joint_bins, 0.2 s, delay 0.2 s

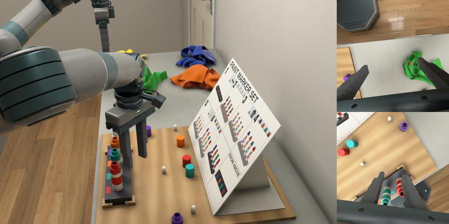R joints 129 35 -124 118 -65 69 116, 512 -173 146, 0 1 -100, -74 -67 0, 45. L joints 116 68 -87 117 -68 109 -127, 456 396 244, 0 0 -100, 0 100 0, 128. Torso joints 583. Camera 496 -974 746, 12 86 -50, 99 -16 -4

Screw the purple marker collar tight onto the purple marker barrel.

116 137 128 113 120 131 79 89 128 128 128 128 128 128 128 255 128
